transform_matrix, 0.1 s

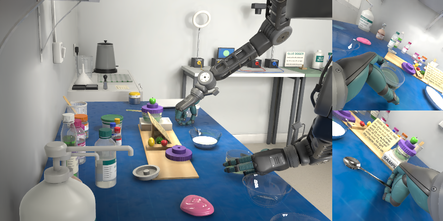R 283 -502 -4, 0 0 -100, 96 27 0, 0, tips 18 35 107, 19 54 108, 6 43 74, -10 40 66. L 209 -32 25, 49 -74 -46, -84 -54 -2, 96, tips 15 11 123, 23 -105 124, 7 -105 125, -10 -40 66. Base. Camera 584 889 433, -15 -96 -25, -99 14 3
right matrix: -0.271 0.962 0.005 0.283 0.963 0.271 -0.001 -0.502 -0.002 0.004 -1.000 -0.004; gripper: 0.000; thumb: 0.018 0.035 0.107; index: 0.019 0.054 0.108; middle: 0.006 0.043 0.074; ring: -0.010 0.040 0.066
left matrix: 0.232 -0.841 0.488 0.209 -0.393 -0.540 -0.744 -0.032 0.890 -0.020 -0.456 0.025; gripper: 0.096; thumb: 0.015 0.011 0.123; index: 0.023 -0.105 0.124; middle: 0.007 -0.105 0.125; ring: -0.010 -0.040 0.066
base: 0.000 0.000 0.000

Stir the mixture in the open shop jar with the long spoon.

right matrix: -0.271 0.962 0.004 0.282 0.962 0.271 -0.001 -0.502 -0.002 0.004 -1.000 -0.005; thumb: 0.018 0.036 0.105; index: 0.019 0.053 0.107; middle: 0.006 0.043 0.073; ring: -0.010 0.040 0.064
left thumb: 0.016 0.012 0.123; index: 0.023 -0.106 0.124
